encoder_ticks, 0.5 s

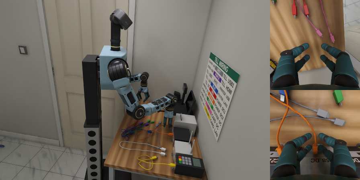R joints 19 1 -30 81 10 -97 -46, 451 -75 47, 0 0 -100, 25 97 0, 16, tips 19 -16 131, 19 17 131, -19 16 131, -19 -16 131. L joints -18 18 -9 131 15 -109 -13, 299 226 103, 0 0 -100, -84 54 0, 30, tips 18 23 131, 19 -23 131, -19 -23 131, -19 23 131. Torso joints 870. Base. Camera 71 -1097 798, 10 90 -41, 99 -9 6
2267,2054,1702,2968,2164,944,1529,16,19,-16,131,19,17,131,-19,16,131,-19,-16,131,1843,2257,1944,3539,2217,807,1901,30,18,23,131,19,-23,131,-19,-23,131,-19,23,131,870,0,0,2048

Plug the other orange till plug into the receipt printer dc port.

2267,2054,1702,2967,2164,944,1529,0,19,-4,131,19,7,131,-19,14,131,-19,-13,132,1843,2257,1944,3539,2217,807,1901,30,18,23,131,19,-22,132,-19,-23,131,-19,24,130,870,0,0,2048
